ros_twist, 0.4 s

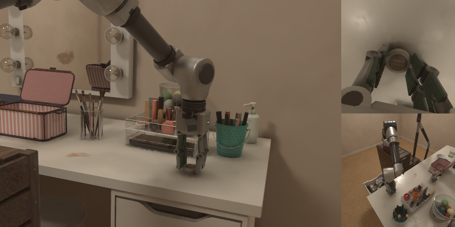R 660 519 32, 0 4 -100, -100 9 0, 41. Camera 866 -320 346, -30 93 -21, 95 32 5

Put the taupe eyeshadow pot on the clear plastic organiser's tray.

twist: {linear: {x: 0.000, y: 0.003, z: 0.032}, angular: {x: -0.02, y: -0.02, z: 0.00}}
gripper: {position: 0.035}
